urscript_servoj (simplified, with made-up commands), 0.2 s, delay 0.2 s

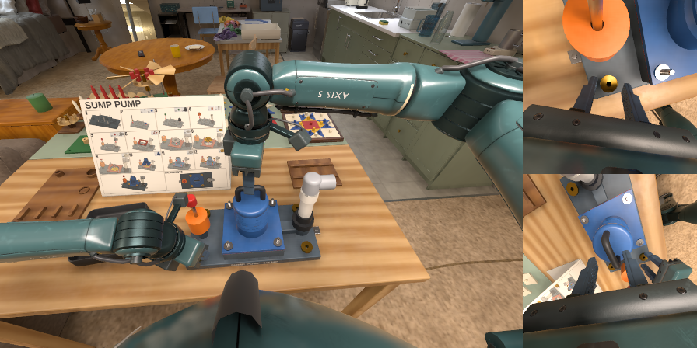R joints 96 18 -88 101 -88 90 3, 422 -9 227, 8 2 -100, -98 18 -7, 40. L joints 69 51 -99 131 -135 69 -119, 358 130 57, 30 -17 -94, -46 -89 1, 40. Torso joints 435. Base. Camera 111 -6 546, 71 -6 -70, -8 -100 0
right: servoj([1.6695, 0.3227, -1.5425, 1.7635, -1.5394, 1.5784, 0.0539])
right: rq_move(161)
left: servoj([1.2062, 0.8844, -1.7307, 2.2928, -2.3506, 1.2112, -2.0691])
left: rq_move(163)
set_torso([0.435])
set_base([0.000, 0.000, 0.0000])

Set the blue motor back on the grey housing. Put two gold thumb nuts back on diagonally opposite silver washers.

right: servoj([1.6788, 0.3676, -1.5096, 1.6931, -1.4606, 1.6106, 0.2398])
left: servoj([1.2069, 0.8846, -1.7305, 2.2930, -2.3497, 1.2115, -2.0693])
